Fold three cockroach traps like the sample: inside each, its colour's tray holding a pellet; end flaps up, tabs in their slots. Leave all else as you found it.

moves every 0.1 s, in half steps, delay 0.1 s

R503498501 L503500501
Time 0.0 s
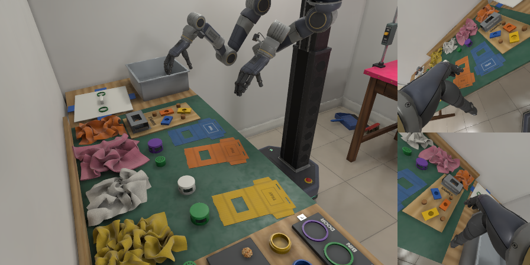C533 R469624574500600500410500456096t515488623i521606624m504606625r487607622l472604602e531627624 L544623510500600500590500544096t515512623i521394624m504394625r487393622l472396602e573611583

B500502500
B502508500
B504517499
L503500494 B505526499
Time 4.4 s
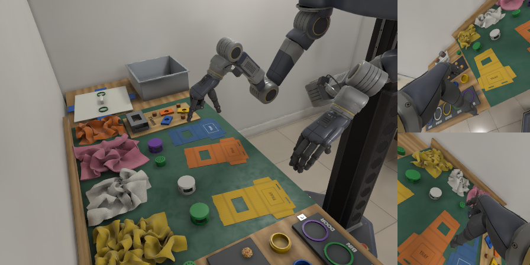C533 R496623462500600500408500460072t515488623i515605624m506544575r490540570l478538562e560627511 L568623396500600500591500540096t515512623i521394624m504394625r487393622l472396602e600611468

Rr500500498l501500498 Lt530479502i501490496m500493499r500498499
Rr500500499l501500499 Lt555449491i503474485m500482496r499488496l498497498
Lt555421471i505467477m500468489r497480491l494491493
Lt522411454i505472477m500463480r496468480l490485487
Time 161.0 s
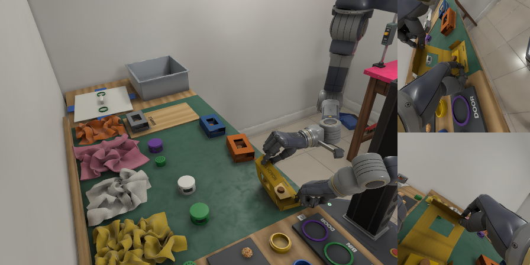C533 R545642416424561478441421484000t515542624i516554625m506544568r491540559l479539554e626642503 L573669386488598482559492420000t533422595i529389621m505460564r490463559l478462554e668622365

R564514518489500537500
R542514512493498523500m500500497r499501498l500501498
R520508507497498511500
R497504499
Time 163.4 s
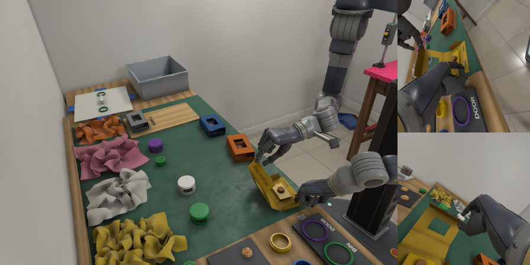C533 R540640415445582484421442478008t515531624i515566626m506544566r490542559l478541553e622641498 L573668387488597481559491420000t533422595i529392622m505460564r490463559l478462554e668621365

R474484499521498432500t500498500m500500503r500500503l500500503 L500468504i501504501
R462490494521498432500m500500502r500500502l500500502 L508474502499500498500i500495499
R455498494520498435500m500500502r500500502 L517492502505500497500i499493498
R456508496520500435500m500500502 L522504501509500499500i499493498
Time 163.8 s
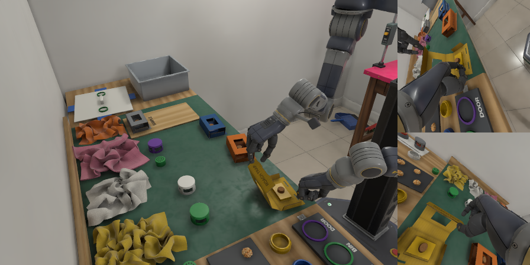C533 R535639415492600498404491473011t515529624i515566625m506543570r490541564l478540557e606634479 L573664388490597480559489420000t533422595i530395623m505460564r490463559l478462554e666619363

R460512498518500436500m500500502r500500502l501500501 L522508499509500499500
R475508501511500456500m500500502 L514504501506500499500
R494502501504500484500m500500502
Rm500500502l500499501
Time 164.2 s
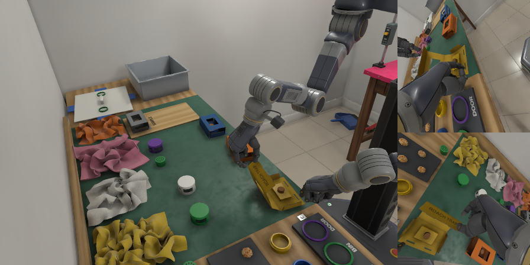C533 R530640414530595508409531473011t515529624i515566625m507543572r490541566l479540559e589618466 L577665387491598485559493419000t533422595i529390621m505460564r490463559l478462554e670621364

hold
hold
L501500502
R498504501502500499500 L501506502
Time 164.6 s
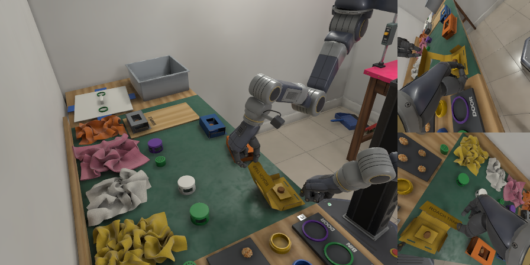C533 R530640414530595508409531473011t515529624i515566625m507543574r490541566l478539560e589618466 L577665388491598485559493419000t533422595i529390621m505460564r490463559l478462554e670621364

R497510502501500495500 L503518501
R494514501502502492500 L504526500
R492518502503502489500 L504524500
R502518503501500490500 L503518501
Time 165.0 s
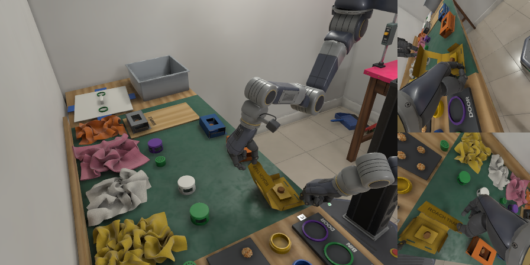C533 R529643414534593510410536475011t515529624i515566625m507543574r490541566l478539560e588617465 L577669387491598485559493419000t533422595i529390621m505460564r490463559l478462554e670622365

R521512508500500496500 L503516498
R538510513 L503518498
R543508514
R543510514500500504500 L501516502495500496500i499503501
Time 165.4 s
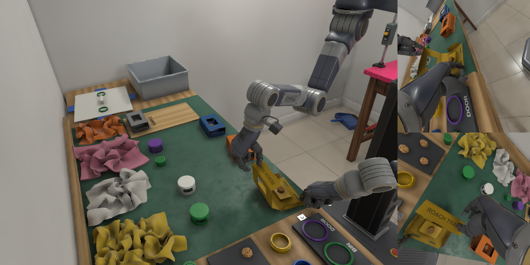C533 R534645416537592510411539475011t515529624i515566625m507543574r490541566l478539560e590619466 L577670387490599487559496419000t533422595i529388620m505460564r490463559l478462554e671623366

R541512515496500516500t500499500 Li500504502
R541516515491500528500t500497500i500502500
R541520515488500539500 Li499505502
R543524514486500548500t500495500i500503500 L500514504493500495500
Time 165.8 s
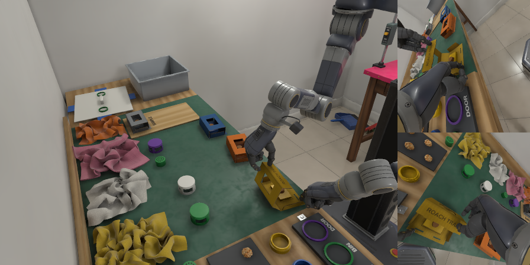C533 R543649418522597506406523474013t515527624i515566625m507543574r490541566l478539560e600628473 L577670387489599488558497419000t533422595i529388621m505460564r490463559l478462554e672623366

R550530517484500556500t500496500
R554534517483500561500t500496500 L501514502i500506502
R552536518482502564500
R549536516482500564500i500501500
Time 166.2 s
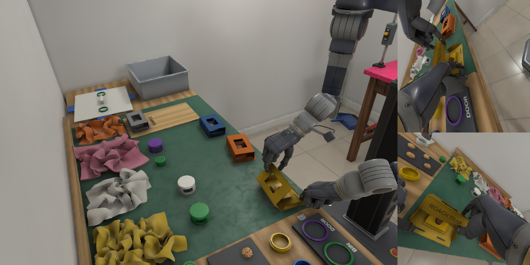C533 R553655421479598495406478474019t515522624i515569625m507543574r490541566l478539560e619640493 L577670387489599489558497419000t533422595i528389621m505460564r490463559l478462554e671623366

R542536512483498558500t500505500i500496500m500500499r500500499
R533534509485498550500t500509499i500493499m500500497r500500497l501501498 Li500506502
R521528504488498539500i501493499 Li500506503
R514522501490498527500t500507499i501493499m500500497r500500497l501500497 Li500507503
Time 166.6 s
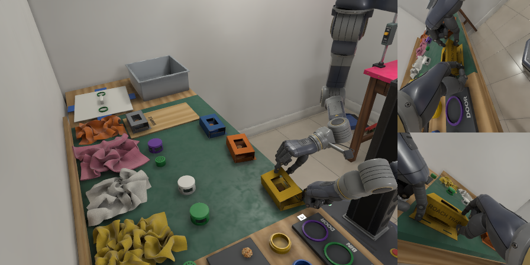C533 R560661424442580484423440478015t515526624i515567625m507543572r490541564l479539558e632641512 L577670387489599489558497419000t533422595i528389621m505460564r490463559l478462554e671623366

R507514500495500515500i501494499m500500497r500500497l500500498
R504508500t500503500i500496499m500500497l500500498 Li500506502
R503502501502500492500t500501500i500498500m500500497r500500497l500500498
R504498502504500484500i500499500m500501499r500501499l500501499
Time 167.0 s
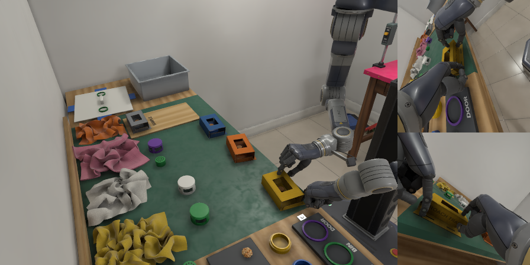C533 R561663424435574482429433480011t515528624i515565625m507543569r490541561l479540556e633641515 L577670387489599489558497419000t533422595i529389621m505460564r490463559l478462554e671623366

R504496502506500483500t501499500 Li500507502
R504498502505500485500i500500499m500500502r500500501l500500501
R501502502503500489500t500499500m500500503r500500502l500499502
R501504502t500497500i500503500
